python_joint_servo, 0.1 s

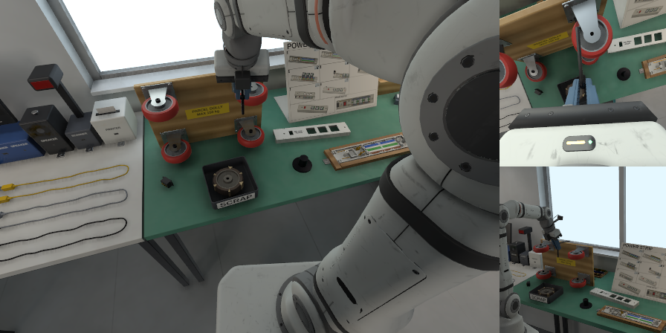R joints -21 -3 110 -9 53 25, 500 139 300, 37 0 -93, 0 -100 0, 11. Torso joints 408. Camera -1 146 633, 62 -3 -78, -5 -100 0
arm.servo_j([-0.369, -0.045, 1.911, -0.161, 0.929, 0.442])
arm.gripper.move(0.011)
torso.move(0.408)

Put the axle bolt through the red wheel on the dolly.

arm.servo_j([-0.294, 0.033, 1.738, -0.129, 0.998, 0.343])
arm.gripper.move(0.000)
